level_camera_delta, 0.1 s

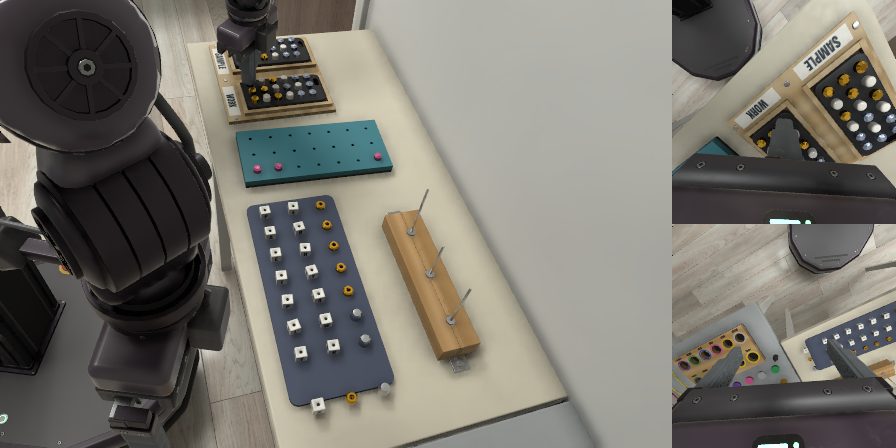R -78 436 170, 0 100 0, 9 0 100, 110. L -78 650 793, 0 100 1, 48 -1 88, 0. Base. Camera 693, 10 80 59, 99 -12 0

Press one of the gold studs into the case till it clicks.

R503499502 L503496495499500501501 B500500500
